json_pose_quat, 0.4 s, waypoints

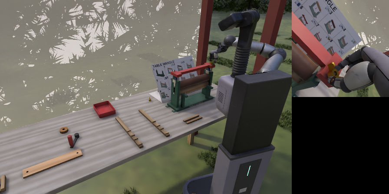R 486 -136 293, 2 2 -100, 96 26 3, 7, tips 13 25 104, 14 51 106, 6 37 56, -9 35 49. Base. Camera -744 688 771, 85 -22 -47, -26 -96 -3
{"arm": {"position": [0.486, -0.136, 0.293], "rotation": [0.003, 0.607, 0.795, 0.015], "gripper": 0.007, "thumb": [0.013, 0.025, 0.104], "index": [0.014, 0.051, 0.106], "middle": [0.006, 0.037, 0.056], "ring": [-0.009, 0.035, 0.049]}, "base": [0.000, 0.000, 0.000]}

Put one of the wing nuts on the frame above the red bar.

{"arm": {"position": [0.486, -0.137, 0.291], "rotation": [0.002, 0.607, 0.795, 0.015], "gripper": 0.011, "thumb": [0.013, 0.021, 0.104], "index": [0.014, 0.054, 0.106], "middle": [0.006, 0.037, 0.057], "ring": [-0.009, 0.035, 0.050]}}
